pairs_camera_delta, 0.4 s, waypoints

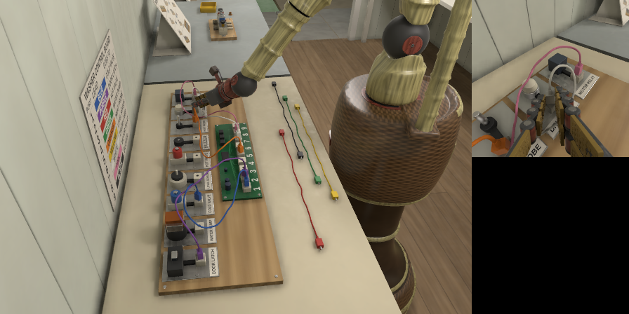R -139 -202 1459, -60 11 80, 68 -47 57, 16. Base. Camera 807, -1 -79 -62

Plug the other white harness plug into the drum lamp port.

position x=+1 y=+0 z=+0 rotation rx=+0.0 ry=-0.3 rz=+0.3 grip=+11 | base forward=+0 left=+0 turn_left=+0.0
